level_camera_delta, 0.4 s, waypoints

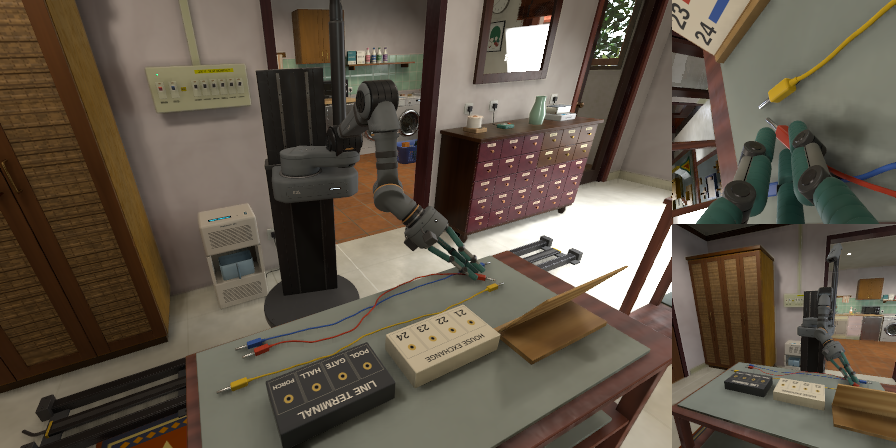R 337 486 684, 72 61 -33, -64 40 -66, 15. Base. Camera 521, -2 44 90, 100 4 0

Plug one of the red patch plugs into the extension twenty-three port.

R478441487474471514485 B500500500
